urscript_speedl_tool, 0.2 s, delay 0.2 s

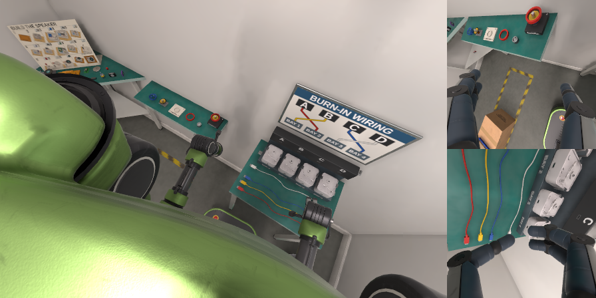R 388 840 103, 37 79 49, 5 -54 84, 19, tips 0 -18 130, 12 18 130, -12 18 130. L -81 817 414, -28 77 57, 85 48 -22, 126, tips 0 75 145, 12 -74 147, -12 -74 147. Base. Camera 998, 0 90 43, 100 0 0

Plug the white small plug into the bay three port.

speedl(in_tool([-0.039, -0.013, 0.043, -0.18, -0.19, 0.16]), a=5) # right
rq_move(216) # right
set_thumb([0.000, 0.000, 0.000]) # right
set_index([0.000, 0.000, 0.000]) # right
set_middle([0.000, 0.000, 0.000]) # right
speedl(in_tool([0.000, 0.000, 0.000, 0.00, 0.00, 0.00]), a=5) # left
rq_move(0) # left
set_thumb([0.000, 0.000, 0.000]) # left
set_index([0.000, 0.000, 0.000]) # left
set_middle([0.000, 0.000, 0.000]) # left
set_base([0.000, 0.000, 0.00])
